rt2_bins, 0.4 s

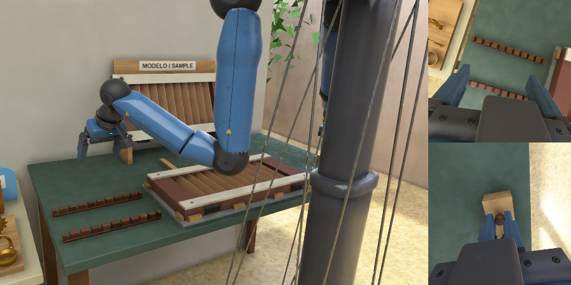R 345 -702 51, 0 0 -100, -13 -99 0, 17. L 419 391 216, 52 0 -85, 0 -100 0, 94. Base. Camera -503 769 558, 72 -63 -30, -65 -76 5

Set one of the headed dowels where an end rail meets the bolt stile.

0 128 128 157 128 128 128 254 128 128 128 128 128 128 0 128 128 128
